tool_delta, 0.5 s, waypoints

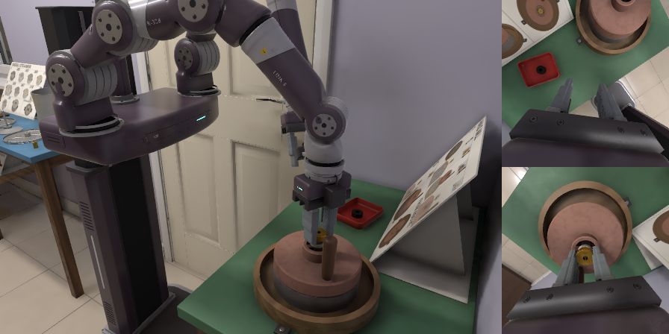R 124 385 552, 0 100 0, 88 0 47, 29. L 132 340 800, 9 92 -37, -98 1 -22, 46. Base. Camera 515, -1 41 91, 100 1 0

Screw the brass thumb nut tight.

R501501499500500628472 L500500500500500500500 B500500500
